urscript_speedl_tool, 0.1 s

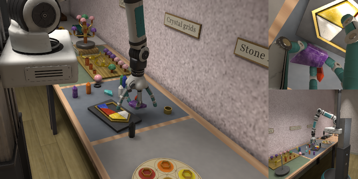R 44 606 1030, 0 100 -1, -26 1 97, 53, tips 0 -35 146, 89 -29 145, 21 29 147, -20 27 146, -89 -29 146. Base. Camera 1480, 3 46 89, 100 -6 0

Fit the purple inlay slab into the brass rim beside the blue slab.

speedl(in_tool([0.206, 0.104, -0.001, 0.03, 0.02, 0.49]), a=5)
rq_move(193)
set_thumb([0.000, 0.000, 0.000])
set_index([0.000, 0.000, 0.000])
set_middle([0.000, 0.000, 0.000])
set_ring([0.000, 0.000, 0.000])
set_little([0.000, 0.000, 0.000])
set_base([0.000, 0.000, 0.00])
